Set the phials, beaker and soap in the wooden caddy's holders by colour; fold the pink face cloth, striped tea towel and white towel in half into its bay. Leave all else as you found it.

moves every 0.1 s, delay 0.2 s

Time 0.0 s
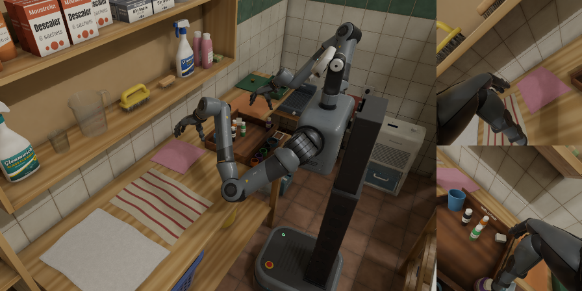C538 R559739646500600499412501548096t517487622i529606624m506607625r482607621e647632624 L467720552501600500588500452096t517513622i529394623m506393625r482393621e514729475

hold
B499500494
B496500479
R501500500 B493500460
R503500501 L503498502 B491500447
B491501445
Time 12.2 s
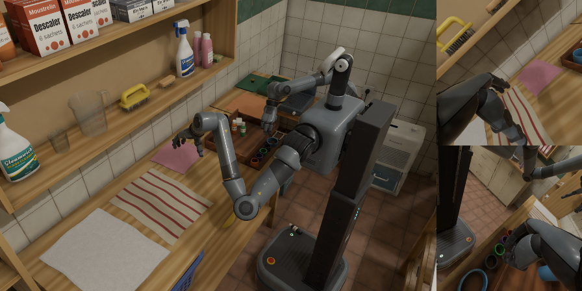C538 R566751600500600500460500408006t517536623i525559624m506558624r487540566e658694647 L468718526500600500577500436096t517513622i529394623m506393625r482393621e524731455

R504500497499501497500t500490500i501508500m500509500
R508501492497502494500t500486500i501514500m500514500
R517503485493504488500t500484500i502516500m500516500
R525505479491506482500
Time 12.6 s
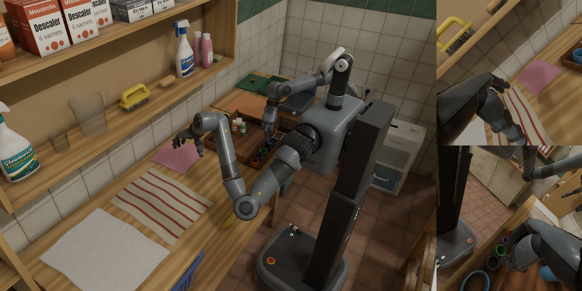C538 R567751599503600499459500409021t517528623i525565625m506565625r487540567e658694647 L468718526500600500577500436096t517513622i529394623m506393625r482393621e524731455

R531510475489507480500
R536515473489507480500
R537519474490507482500
R537524476491506484500
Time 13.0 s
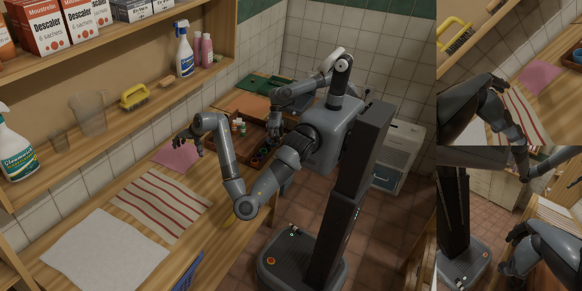C538 R579755589528595483451499413047t517515624i526579625m506579625r487540567e658696646 L468718526500600500577500436096t517513622i529394623m506393625r482393621e524731455

R534530479493505489500
R530536481495505493500e513508494
R526541485498506497500
R522545489501506500500
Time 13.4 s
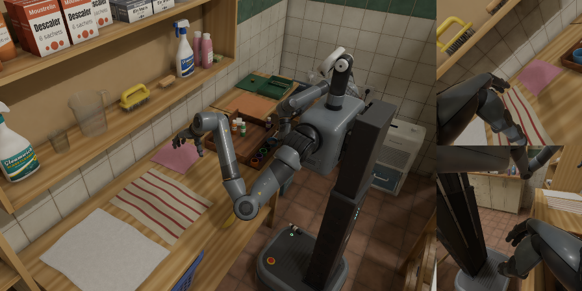C538 R596766578544584469443500418048t517515624i526579625m506579625r487540567e664699644 L468718526500600500577500436096t517513622i529394623m506393625r482393621e524731455

R520547490502505502500
R519547491503506503500
R518548493505511502500
R517548495508515500500
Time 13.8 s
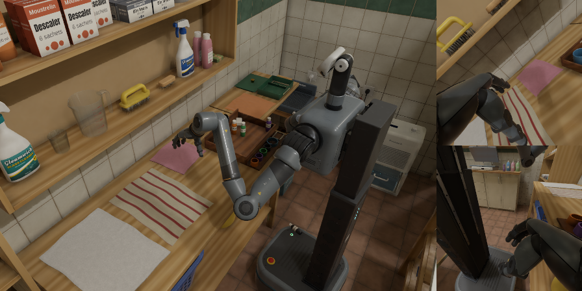C538 R605786572542584465436500423048t517515624i526579625m506579625r487540567e670705640 L468718526500600500577500436096t517513622i529394623m506393625r482393621e524731455

R516547497510520498500
R515545499511524498500
R514542499512526497500
R512539499512526496500
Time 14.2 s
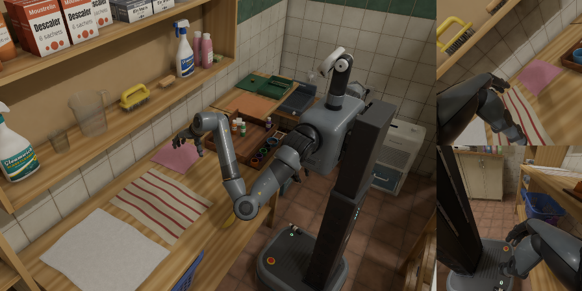C538 R611805570536587465421508439048t517515624i526579625m506579625r487540567e678711634 L468718526500600500577500436096t517513622i529394623m506393625r482393621e524731455

R510535500511526495500
R508531500511527494500
R506526501511527492500
R505523502510527491500
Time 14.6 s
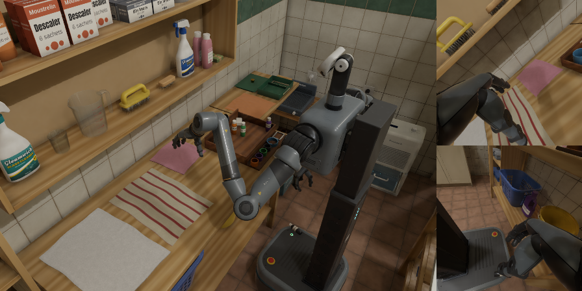C538 R617824570529590467405523481048t517514624i526579625m506579625r487540567e691721619 L468718526500600500577500436096t517513622i529394623m506393625r482393621e524731455

R504521503510527491500
R504520502510527491500
R504520502509527491500
R503519502509527491500
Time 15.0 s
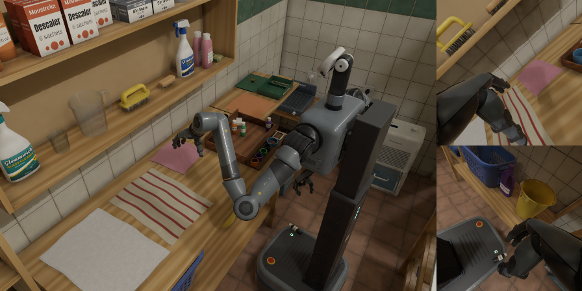C538 R618833570528590468408535518048t517514624i526579625m506579625r487540567e700730593 L468718526500600500577500436096t517513622i529394623m506393625r482393621e524731455

R503517502510527491500
R503514502510527491500
R502512502509527490500
R502511502509527490500
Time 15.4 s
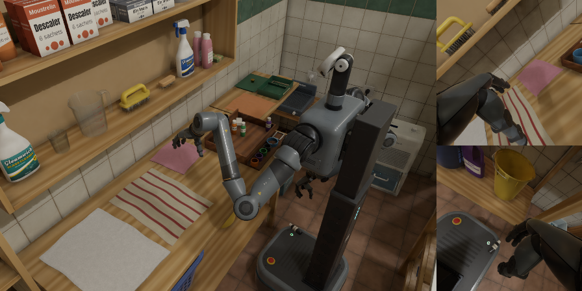C538 R620842570528591468433542561048t517514624i526579625m506579625r487540567e698737568 L468718526500600500577500436096t517513622i529394623m506393625r482393621e524731455

R502510501509526491500
R502510502509526491500e476511479
R501510502509527490500e479514498
R501509502509527490500e481517510
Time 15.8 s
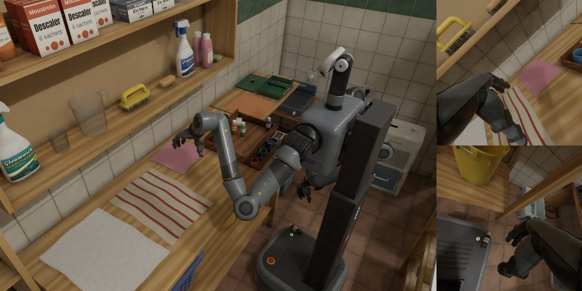C538 R621847570528591468469540586048t517514624i526579625m506579625r487540567e689741550 L468718525500600500577500436096t517513622i529394623m506393625r482393621e524731455

R501508502509526491500e481517514
R500507502509526491500e480517515
R500506501509526491500e477516516
R500505501508525490500e476515516
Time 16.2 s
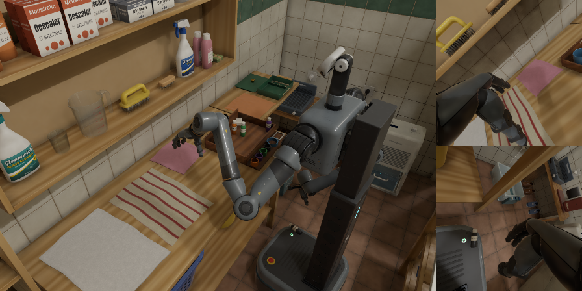C538 R622851571528591469511529595048t517514624i526579625m506579625r487540567e680747552 L468718526500600500577500436096t517513622i529394623m506393625r482393621e524731455

R500505501508525490500e475514516
R500506501508526491500e474512510
R500505501507524492500e474508500
R500504500505522493500e476506494
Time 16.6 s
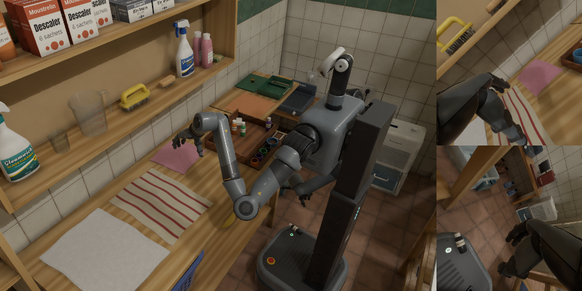C538 R622854571528591470551513585048t517514624i526579625m506579625r487540567e670754559 L468718526500600500577500436096t517513622i529394623m506393625r482393621e524731455

R499503500504516495500
R500502500503510497500
R500501500501505498500
hold
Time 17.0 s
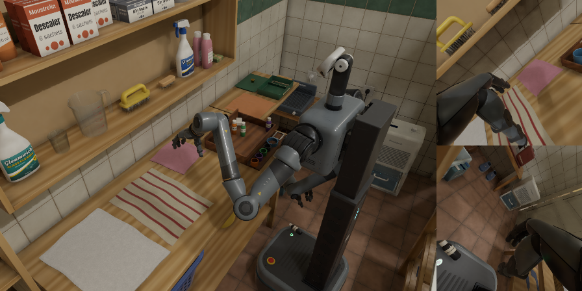C538 R622855571528591468574501568048t517514624i526579625m506579625r487540567e660757558 L468718525500600500577500436096t517513622i529394623m506393625r482393621e524731455

hold
hold
R500501500 L500501500
R500505500e501504500 L500504500e500504500
R500510500e501510500 L500510500e500510500
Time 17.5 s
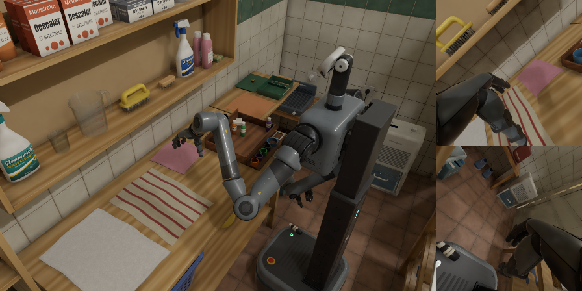C538 R622856571528590468576500566048t517514624i526579625m506579625r487540567e659757557 L468718526500600500577500436096t517513622i529394623m506393625r482393621e524731455

R500515500e502516500 L500515500e500516500
R500519500e501519500 L500519500e500520500
R500523500e499521500 L500524500e502522500
R500526500e497521501 L500526500e503523499
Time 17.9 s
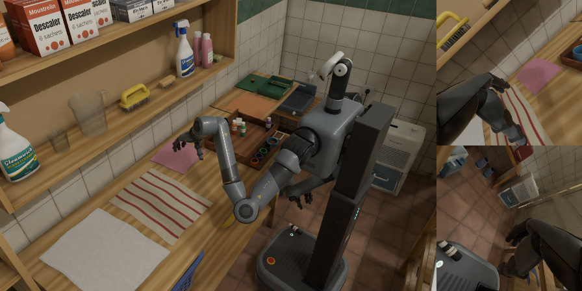C538 R622861571528590468575500566048t517514624i526579625m506579625r487540567e659761558 L468724525500600500577500436096t517513622i529394623m506393625r482393621e524735455

R500523500e499521501 L500523500e502521499
R500520500e501520500 L500520500e500520500
R501520500e501520499 L501520500e500520500
R500521500e501520499 L501521500e500521500
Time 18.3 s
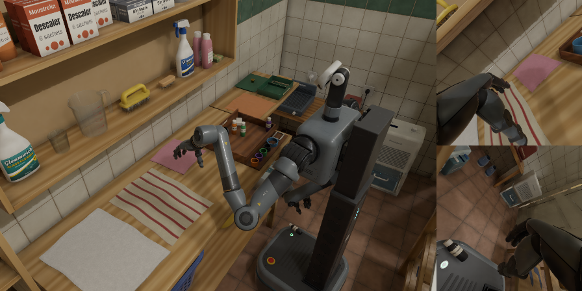C538 R622871571528590468575500566048t517514624i526579625m506579625r487540567e658771558 L468733526500600500577500436096t517513622i529394623m506393625r482393621e525745455

R500521500e501521500 L500521500e500521500
R500521500e501521500 L500521500e500521500
R500521500e501521500 L500520500e500521500
R500521500e501521500 L500520500e500521500
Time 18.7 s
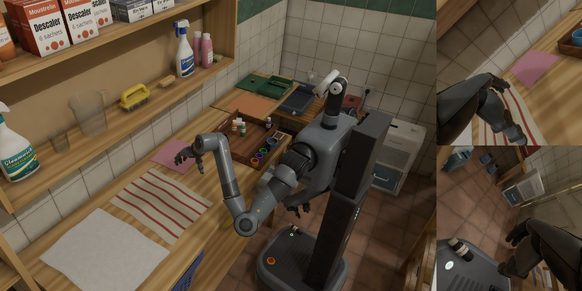C538 R622881571528590468575500566048t517514624i526579625m506579625r487540567e658780558 L468744526500600500577500436096t517513622i529394623m506393625r482393621e525754455

R500520500e501521500 L500520500e499521500
R500521500e501521500 L500521500e500521500
R500521500e500521500 L500521500e500521500
R500520500e500520500 L500521500e500521500
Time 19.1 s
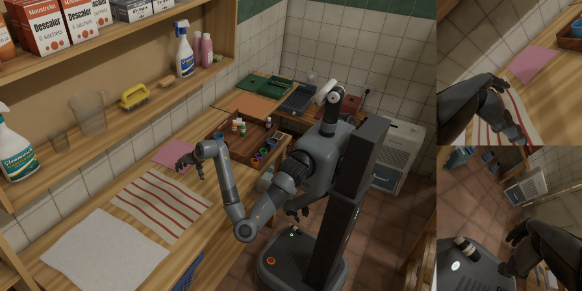C538 R622890571528590468575500566048t517514624i526579625m506579625r487540567e658789558 L468753526500600500577500436096t517513622i529394623m506393625r482393621e525764455

R500520500e500520499 L500520500e500520500
R500520500e501520499 L500520500e500520500
R500519500e502520500 L500518500e499520501
R500515500e504519499 L500515500e497518502
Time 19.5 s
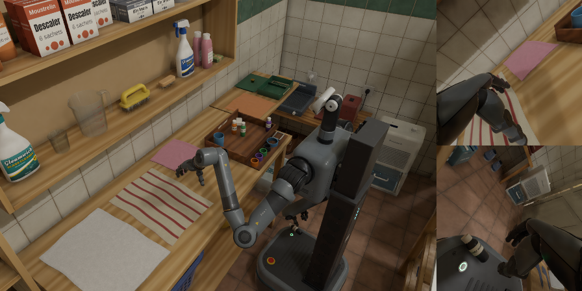C538 R622900571528590468575500566048t517514624i526579625m506579625r487540567e658799558 L468763525500600500577500436096t517513622i529394623m506393625r482393621e525773455

R500510500e504514499 L500510500e497513501
L500504500
hold
R500501500
